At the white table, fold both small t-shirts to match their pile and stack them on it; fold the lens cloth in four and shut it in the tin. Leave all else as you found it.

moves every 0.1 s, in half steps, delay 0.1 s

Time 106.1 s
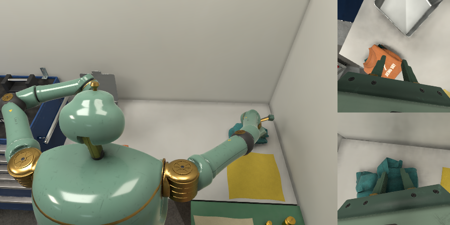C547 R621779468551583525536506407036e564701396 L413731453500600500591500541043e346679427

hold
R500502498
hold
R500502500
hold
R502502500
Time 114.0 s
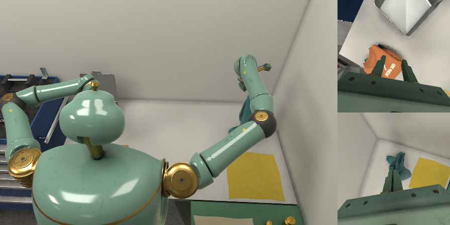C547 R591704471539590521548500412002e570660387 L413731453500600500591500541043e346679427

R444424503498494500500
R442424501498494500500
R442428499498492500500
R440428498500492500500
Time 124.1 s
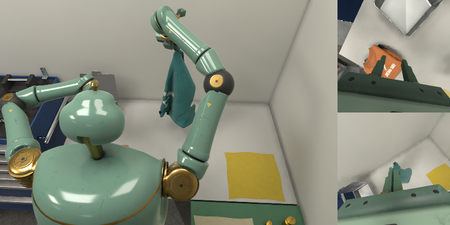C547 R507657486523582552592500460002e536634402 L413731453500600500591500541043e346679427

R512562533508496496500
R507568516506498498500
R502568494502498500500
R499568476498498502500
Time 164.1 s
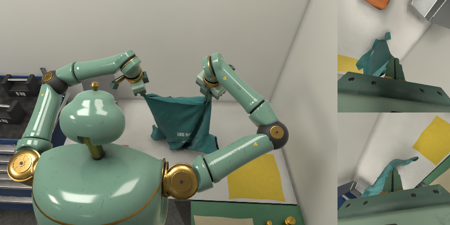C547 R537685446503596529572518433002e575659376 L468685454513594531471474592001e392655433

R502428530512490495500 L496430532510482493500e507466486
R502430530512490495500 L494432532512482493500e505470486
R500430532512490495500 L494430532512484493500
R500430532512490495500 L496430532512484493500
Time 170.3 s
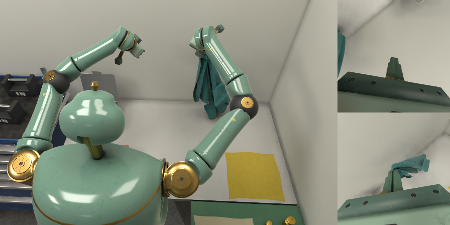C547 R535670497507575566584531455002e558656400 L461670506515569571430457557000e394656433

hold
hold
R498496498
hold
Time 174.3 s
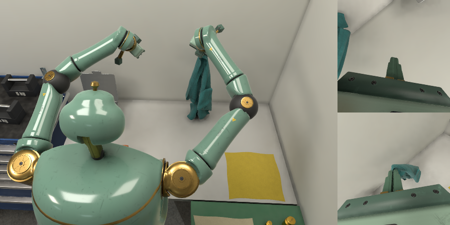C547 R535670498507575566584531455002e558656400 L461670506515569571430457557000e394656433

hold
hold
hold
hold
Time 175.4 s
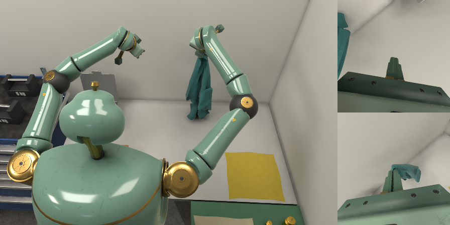C547 R535670498507575566584531455002e558656400 L461670506515569571430457557000e394656433

R498494496 L505504490500502496514
R498490494 L505506486500504496507
R496488494 L507510482498504496509
R496486494498500500500 L511514479498504494500
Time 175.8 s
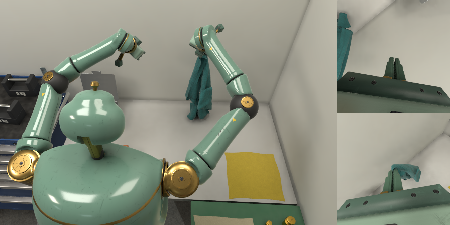C547 R534668497507575566584531455002e558656400 L462672504518569570430459558008e391657434

R496484492 L513514477498506492503
R495482490498500500500 L514518473499508490500
R493478488 L516522469499508488506
R493476486498500500500 L518522465499508486500
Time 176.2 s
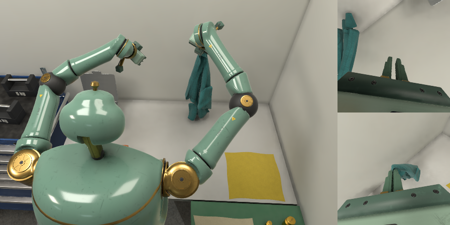C547 R533665495507576565584531455002e557653399 L465676498526568568430465562017e387662435

R491476485 L520524461499510486505
R491478483496500502500 L520526461499510486500
R491478483 L522526461497510486506
R493478484496500500500 L522526461497510486500
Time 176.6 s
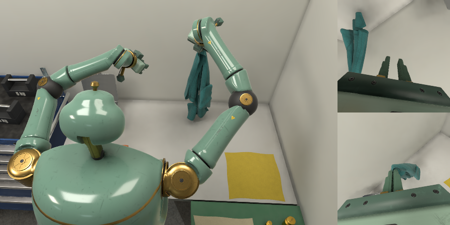C547 R532660492507577563583530454002e556650399 L470682490538565565431473567028e382668437

R491478481496500500500 L520528461497512486505
R491478481 L518526461499510486500
R489478481496500500500 L520526461499510488505
R491480479 L522526459497510488500
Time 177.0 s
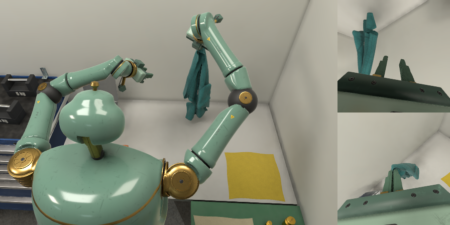C547 R530655488507579561583529453002e554646398 L475688482549562561434481573038e379676438

R491482479496500500500 L520524461497510486506
R489482477496500502500 L520524461499510486500
R487480475496500502500 L520526461499510486505
R489480475494500500500 L520528459499510486500
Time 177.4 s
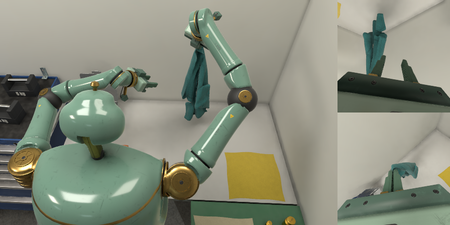C547 R527652484507581558583528452002e554643396 L479694474560557556438488578049e377685438

R489484475494500500500 L520526459499510486504
R489484475496500502500 L518522465499510488500
R491486477496500502500 L516520469499510488504
R491488479496500500500 L514518471499508490500
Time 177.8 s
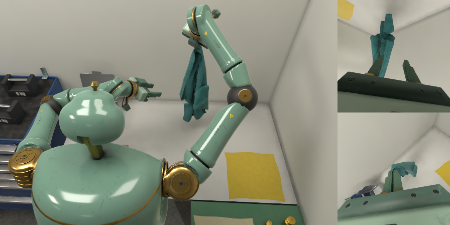C547 R525648479506583555583527451002e553640394 L483699466569552551443495582057e376694437

R491490481496500500500 L512516473498506492500
R493490484 L511514477498506492500
R495490486498498500500 L509512481498506494504
R495494490 L507508486498504496500
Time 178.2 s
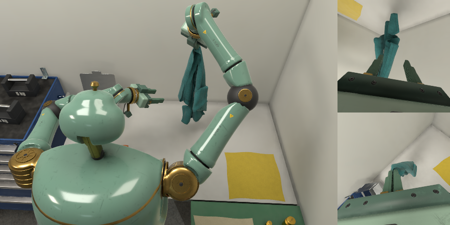C547 R524647475506584554583525451002e552638393 L486702461574548547447499585061e376699436

R494496492498500500500 L505506490500502496500
hold
L500500496
hold
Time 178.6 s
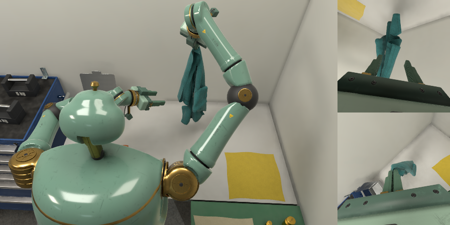C547 R523646474506585553583525450002e552638393 L486703460575547546448500585061e376701435

hold
hold
hold
hold
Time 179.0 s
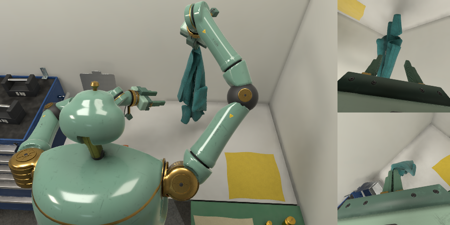C547 R523646474506585553583525450002e552638393 L486703460575547546448500585061e376701435

L500500498
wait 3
R500498498500502502500
R500498498500506504500 L500500500
R500498498500508506500 L500502500
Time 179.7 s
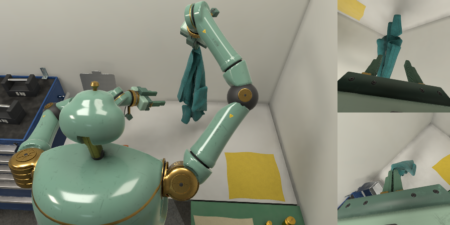C547 R523646474506585552582526449002e552638393 L486703460575547546448500585061e376701435

R498498496502512506500 L502502500
R498498496502514508500 L502504500
R500498496501516510500 L502504502
R500498496499520512500 L500504502
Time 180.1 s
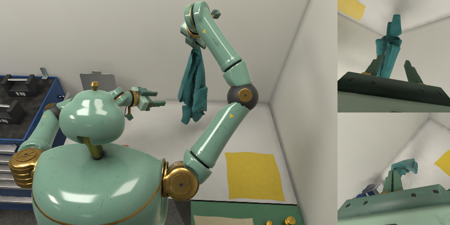C547 R523646474506585552574531441002e552638393 L487705460575547546448500585061e376701435

R500498496499522512500 L502504502
R498498496501522512500 L502504502
R498498494501520512500 L502504502
R500498494499520514500 L502506502
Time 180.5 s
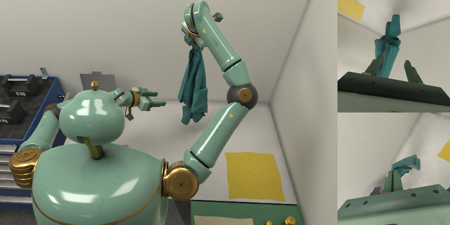C547 R523646473506586551561538430002e552638393 L487706461575547546448500585061e377702435

R500498496499522514500 L502506502
R498500496501522512500 L500506502
R498500496501522512500 L500504502
R500498496501520512500 L502504502
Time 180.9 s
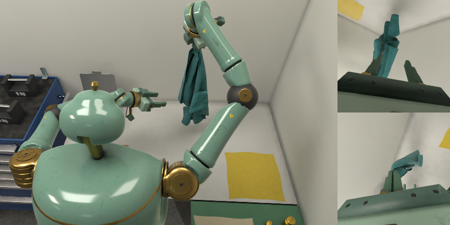C547 R523646473506586550545543421002e552638393 L488707462575547546448500585061e377703435

R500498496499518510500 L502504502
R500498496499516510500 L502504500
R498498496502514508500 L500502500
R498498496502510506500 L500502500
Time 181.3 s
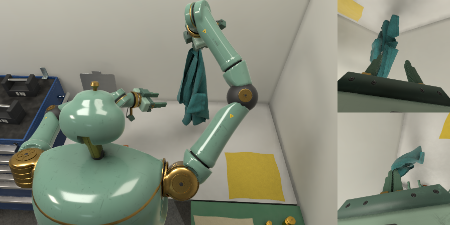C547 R523646472506586550531546417002e552639393 L488708462575547546448500585061e377704434

R500498498500506504500
R500498498
L500498500
hold
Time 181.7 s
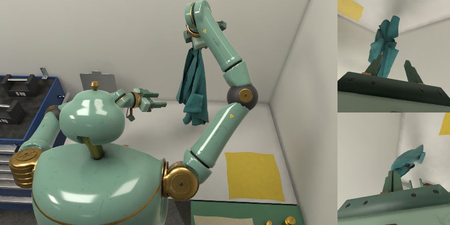C547 R523646472505587550528546416002e552639394 L488708462575547546448500585061e377704434

hold
hold
hold
hold
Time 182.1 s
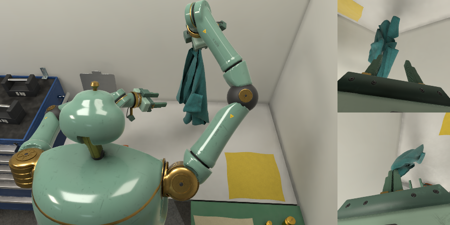C547 R523646472505587550528546416002e552639394 L488708462575547546448500585061e377704434

hold
hold
hold
hold
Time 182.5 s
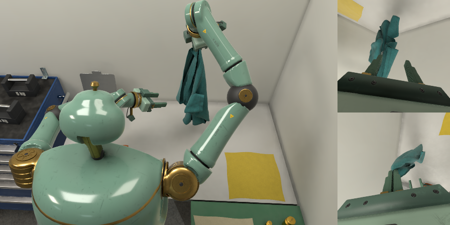C547 R523646472505587550528546416002e552639394 L488708462575547546448500585061e377704434

hold
hold
hold
hold
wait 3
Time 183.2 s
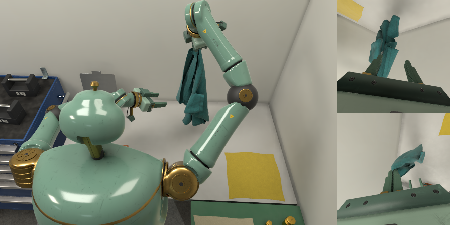C547 R523646472505587550528546416002e552639394 L488708462575547546448500585061e377704434

hold
hold
hold
hold
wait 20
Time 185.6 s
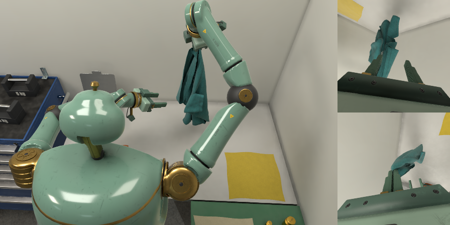C547 R523646472505587550528546416002e552639394 L488708462575547546448500585061e377704434

hold
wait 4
R498500500 L496500496500498500500
R496500502 L494498494500494500500
R492498502 L492498492500490500500e498486504
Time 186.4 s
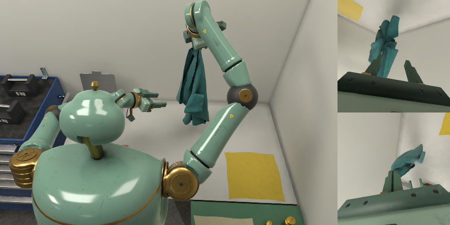C547 R523646472505587550528546416002e552639394 L487708462574547548446500584061e377704434

R490498501 L493498490500488500497e495462510
R490498501 L493498486498486502500e491404517
R488498503 L493498482498484502500e497336518
R486498505 L493500484498482502500e524292499
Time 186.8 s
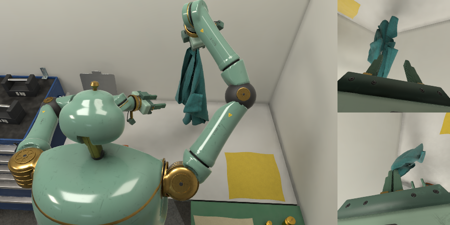C547 R521646473505587550528546416002e550638395 L486708459569547555437500578058e376684437

R484498505 L491502487498478502500e550294475
R484498505 L488500495498476502500e556350465
R484500505 L488500499496474502496e552420473
R483500509 L492500500496474502500e543464485
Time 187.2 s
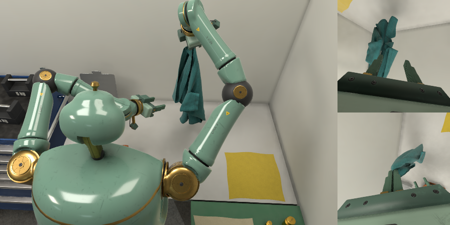C547 R517646474505587550528546416002e548638397 L483708458558548566424500566056e387653432

R481498509 L498500502498474502497
R484498507 L506502502498476502500
R484498505 L512504503498476502500
R484498505 L518506505500476502500
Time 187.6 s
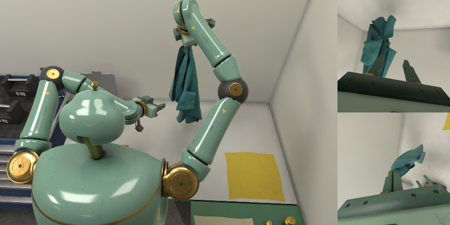C547 R513646476505587550528546416002e545637399 L484709459544549575414500550053e397650430

R484498507 L522508507500476502500e565492482
R486498505 L523508509498478500500e561492480
R488498503 L522506507498482500497e549500485
R490498503 L518506505500486502500
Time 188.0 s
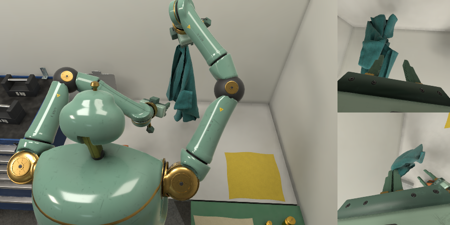C547 R511646478505587550528546416002e543637400 L489711462531550581407500536050e409649427

R490498503 L516504505500488500500
R492498502 L512504505500492500500
L508502502500494500500
L504500500
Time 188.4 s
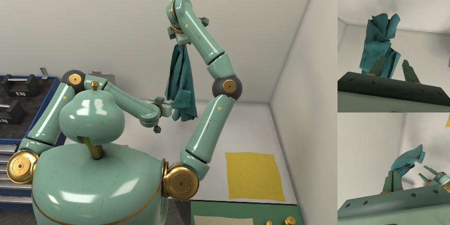C547 R509646479505587550528546416002e541636401 L492712463525550583404500529050e415651425

hold
hold
hold
R498498498500502500500
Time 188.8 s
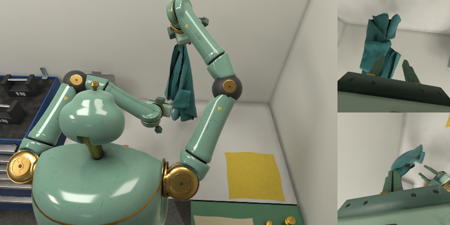C547 R509646479505587550528546416002e541636401 L492712463525550583404500529050e415651425

hold
hold
R500500500
hold
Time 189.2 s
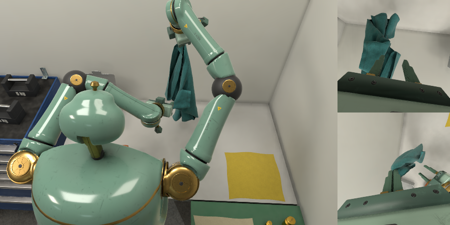C547 R509646479506587550528546416002e541636401 L492712463525550583404500529050e415651425

hold
hold
hold
hold
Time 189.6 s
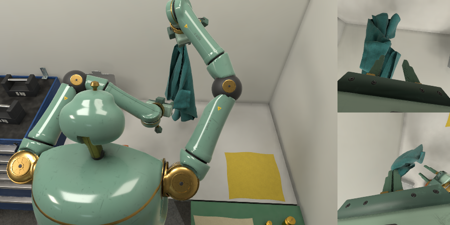C547 R509646479506587550528546416002e541636401 L492712463525550583404500529050e415651425

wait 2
L500500504
L501500512
L503502518
L503504524
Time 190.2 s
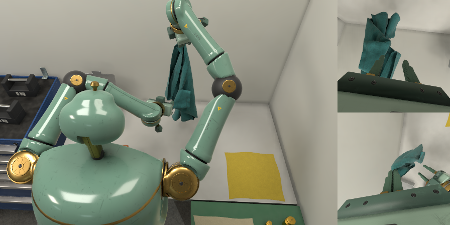C547 R509646479506587550528546416002e541636401 L492712465525550583404500529050e415652426

L502506528
L504508530
L504510534
L504512532
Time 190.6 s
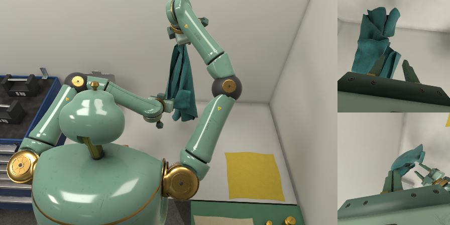C547 R509646479506587550528546416002e541636401 L493714472525550583404500529050e414656428

L506512532
L506514530
L508516529
L508518527
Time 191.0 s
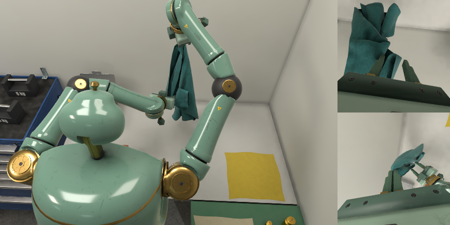C547 R509646479506587550528546416002e541636401 L495717479525550583404500529050e415661429

L509516523
L507514518
L505512514
L503508510
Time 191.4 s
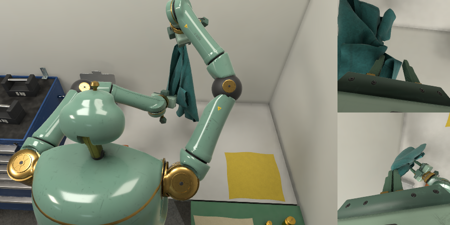C547 R509646479506587550528546416002e541636401 L497721484525550583404500529050e417665429

hold
L500500500
L500498498500498500490
hold
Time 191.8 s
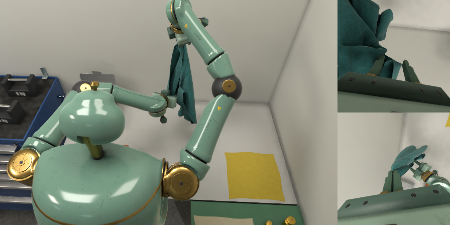C547 R509646479506587550528546416002e541636401 L497721485525550583404500529040e417666429

hold
hold
hold
hold
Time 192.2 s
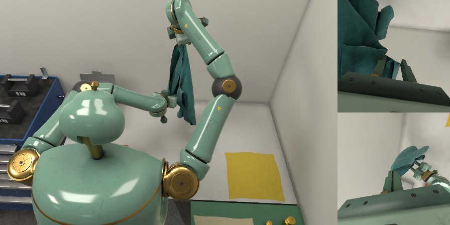C547 R509646479506587550528546416002e541636401 L497721485524550583404500528040e418666429

hold
hold
L498500500
hold
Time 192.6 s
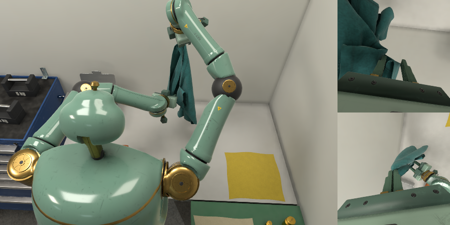C547 R509646479506587550528546416002e541636401 L497721485525550583404500528040e417666429

hold
hold
hold
hold
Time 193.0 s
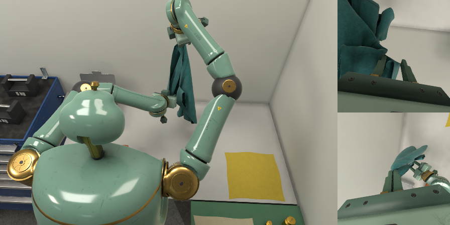C547 R509646479506587550528546416002e541636401 L497721485525550583404500528040e417666429

hold
hold
hold
hold
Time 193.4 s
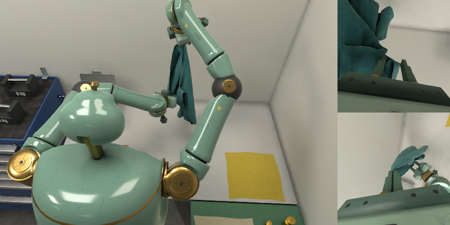C547 R509646479506587550528546416002e541636401 L497721485525550583404500528040e417666429

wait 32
L500498498500500500490
hold
hold
hold
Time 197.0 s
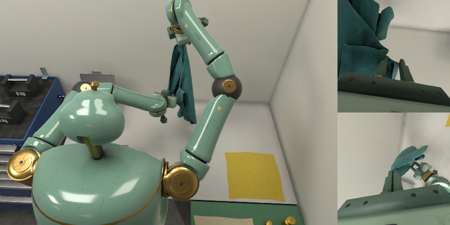C547 R509646479506587550528546416002e541636401 L497721485524550583404500528030e417666429

hold
hold
hold
hold
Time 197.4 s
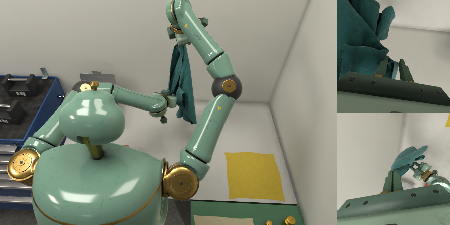C547 R509646479506587550528546416002e541636401 L497721485524550583404500528030e417666429

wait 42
L500500500500500500490
hold
hold
hold
hold
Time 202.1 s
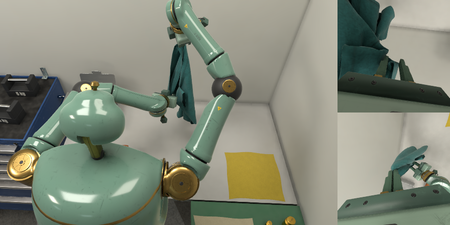C547 R509646479506587550528546416002e541636401 L497721485524550583404500528030e417666429

hold
hold
hold
hold
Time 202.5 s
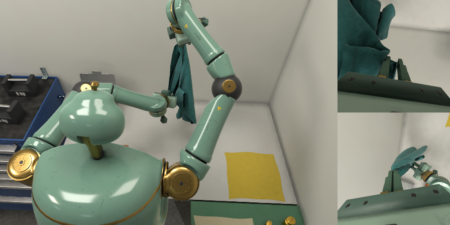C547 R509646479506587550528546416002e541636401 L497721485524550583404500528020e417666429

hold
hold
hold
hold
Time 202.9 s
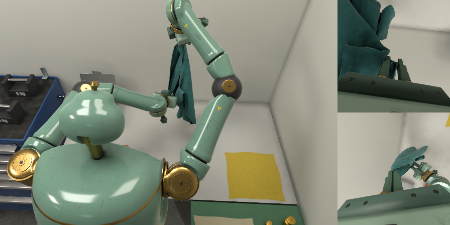C547 R509646479506587550528546416002e541636401 L497721485524550583404500528020e417666429

hold
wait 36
L500498498500500500490
hold
hold
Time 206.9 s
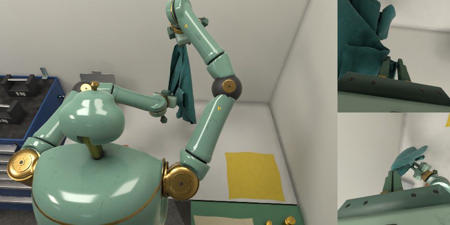C547 R509646479506587550528546416002e541636401 L497721485524550583404500528010e418666429

hold
L498498498500502500495
L498498498500502500495
hold
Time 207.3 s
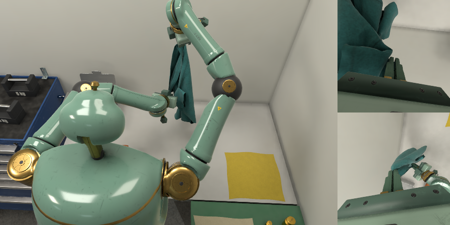C547 R509646479506587550528546416002e541636401 L497721485525550583404500529003e417666430

L500500500
hold
hold
hold
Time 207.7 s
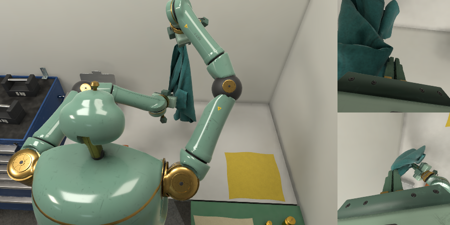C547 R509646479506587550528546416002e541636401 L497721485525550583404500529003e417666430

hold
hold
hold
hold
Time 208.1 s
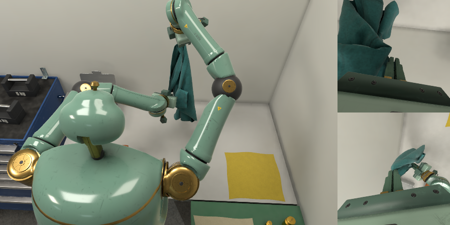C547 R509646479506587550528546416002e541636401 L497721485525550583404500529003e417666430

hold
hold
hold
hold
